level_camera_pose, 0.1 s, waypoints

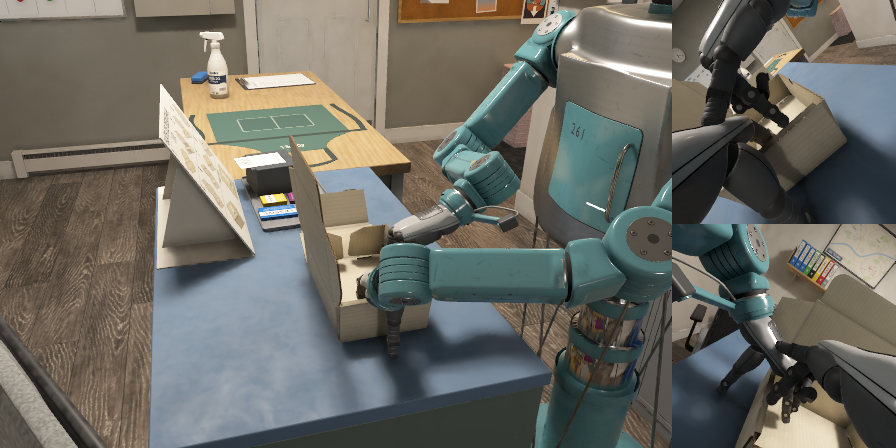R 103 494 769, -26 94 -24, -94 -30 -15, 0, tips 56 86 89, 23 41 122, 6 43 74. L 70 556 745, -1 99 16, 28 15 -95, 96, tips 15 12 123, 21 -104 125, 4 -106 125. Base. Camera 1430, 0 45 89, 100 0 0
R526624442474594476406470485000t500500500i500500500m500500500 L517639436499599516528515405096t500500500i500500500m500500500 B500500500

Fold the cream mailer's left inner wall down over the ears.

R526628443477596481405474485000t466450482i493493496 L517637437497599512527513405096t500501500i500499500m500501500 B500501500
